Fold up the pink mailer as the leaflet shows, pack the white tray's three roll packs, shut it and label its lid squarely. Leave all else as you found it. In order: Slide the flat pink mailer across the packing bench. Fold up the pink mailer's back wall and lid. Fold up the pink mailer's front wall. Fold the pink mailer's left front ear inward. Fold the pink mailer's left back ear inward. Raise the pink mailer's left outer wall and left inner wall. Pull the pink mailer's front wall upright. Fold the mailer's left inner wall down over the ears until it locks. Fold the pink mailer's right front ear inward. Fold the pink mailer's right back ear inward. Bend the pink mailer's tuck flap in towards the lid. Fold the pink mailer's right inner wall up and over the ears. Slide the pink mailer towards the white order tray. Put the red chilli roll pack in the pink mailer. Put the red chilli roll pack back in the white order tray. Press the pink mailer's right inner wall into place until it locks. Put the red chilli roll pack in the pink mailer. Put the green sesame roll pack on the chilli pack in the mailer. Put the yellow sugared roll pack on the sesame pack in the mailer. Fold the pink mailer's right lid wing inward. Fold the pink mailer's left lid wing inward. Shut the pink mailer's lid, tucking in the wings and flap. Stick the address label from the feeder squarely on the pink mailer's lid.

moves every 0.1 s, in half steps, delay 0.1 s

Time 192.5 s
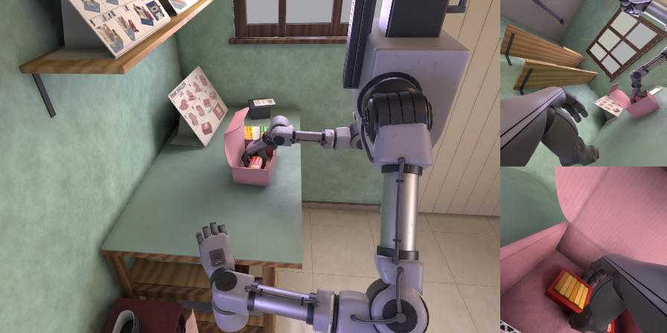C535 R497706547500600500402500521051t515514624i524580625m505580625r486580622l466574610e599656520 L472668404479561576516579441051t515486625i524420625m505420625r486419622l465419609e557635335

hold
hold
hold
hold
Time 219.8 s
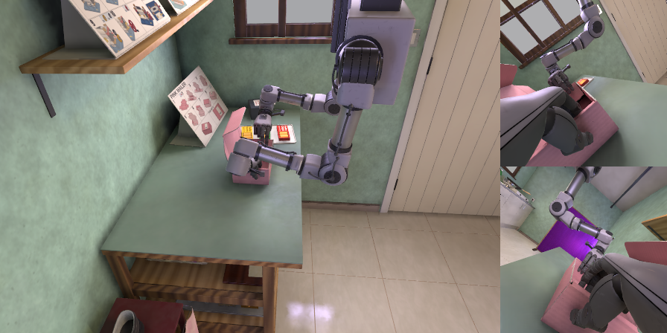C535 R510693573492586450486449415033t515519624i522567625m505566624r488541560l473539555e589656594 L499698521510595529470530410005t515464624i521444625m505446625r489448622l471447609e562658473

R498508494508498499500t501500500i500501500m500502501 Lm500508496
R496510495508500499500t500499500i500502500 Lr500506497
R497510497509500497500t500500501i500500501r500499507l500499506
R499506498510500498500t500510499i500497499m500495498r500499506
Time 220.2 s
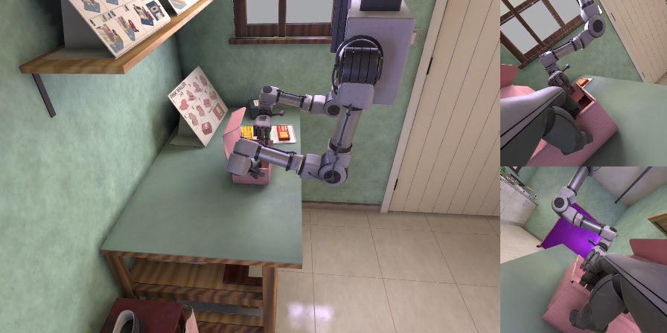C535 R509695572493589455486454412036t515517624i522568625m505568625r488541559l473539554e588656591 L499698521510595529470530410004t515464624i521444625m505446625r489448622l471447609e562658473

R500502500512500498500t502524495i499490497m500489496r500500502l500499502
R500502500512500498500t503536489i499484495m500484494r500500497l500500498
R500502500512500498500r500500497 Lt502477491i499513495m500505498r500503499l500501500
R499502496512500498500i499491498m500490497r500500497l500500498 Lt500494498i500503499m500501499r500501500l499500500
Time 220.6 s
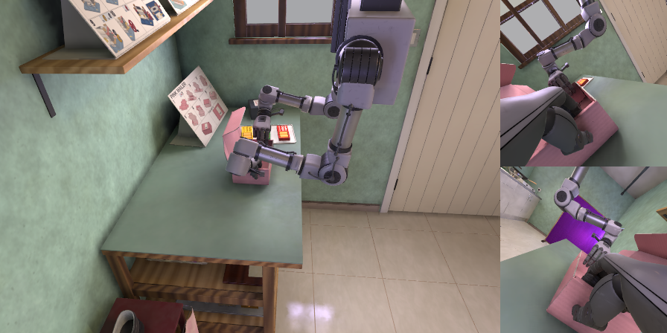C535 R510696573494592461486461409022t515525623i522562623m505562623r489540564l473538558e588657588 L499698521510595528470530409004t515464624i521444625m505446625r489448622l471447609e562658473

R499502496512500498500t503526491i499491498m500491497r500500497l500500498 Lt500500499i500499500m500499500r500499500l500499500
R499502498515500499500t503527490i499491497m500490496l500500498 Lt500500499i500499500m500499500l500499500
R499504498516500498500t503529489i499488496m500488496r500501497l500500498 Lt500499500i500498500m500498500r500498500l500498500
R499504498516500498500t503526491i499490497m500489497l500501498 Lt500499500m500498500r500498500
